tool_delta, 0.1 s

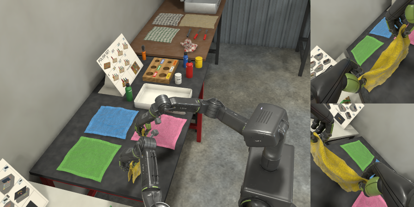R -122 1064 1109, 0 100 0, -100 0 7, 0, tips 16 45 122, 18 60 126, 4 58 125, -13 52 122, -28 54 110. L -172 1064 909, 0 100 0, 88 0 -48, 1, tips 17 -44 122, 21 -62 126, 3 -59 125, -13 -54 122, -28 -56 109. Base. Camera 1206, -4 61 79, 100 6 0

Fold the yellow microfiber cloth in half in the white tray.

R499501487500500500500t504525487i501479492m501492496r500500500l500500500 L498499487500500500499t502475486i499522492m501507497r500499500l500500500
